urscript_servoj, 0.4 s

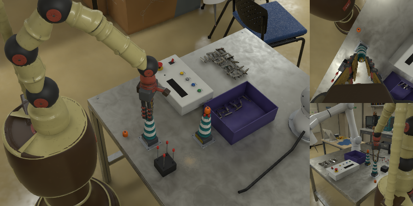R joints 17 -7 37 109 0 40 -153, 435 -126 203, 0 0 -100, 69 72 0, 25. Torso joints 249. Base. Camera 39 -1154 1498, 25 62 -74, 92 -39 -1
servoj([0.3040, -0.1145, 0.6520, 1.9100, -0.0006, 0.6915, -2.6770])
rq_move(207)
set_torso([0.249])
set_base([0.000, 0.000, 0.0000])

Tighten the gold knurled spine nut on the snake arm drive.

servoj([0.3026, -0.1144, 0.6505, 1.9101, -0.0013, 0.6933, -2.9193])
rq_move(236)
